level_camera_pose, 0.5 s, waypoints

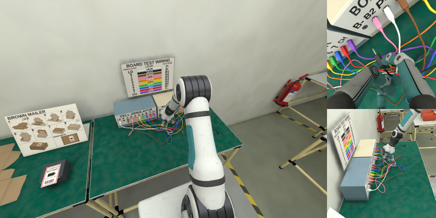R 6 777 726, -21 87 44, 27 48 -83, 39, tips 0 28 100, 11 -2 144, 16 22 109, -16 22 108, -12 -2 143. Base. Camera 1731, 0 68 73, 100 0 0
R502694431479587544527548417039t500500500i500500500m500500500r500500500l500500500 B500500500

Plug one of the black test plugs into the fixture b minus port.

R499698438479587546526550417039t500501500i488501493l513501492
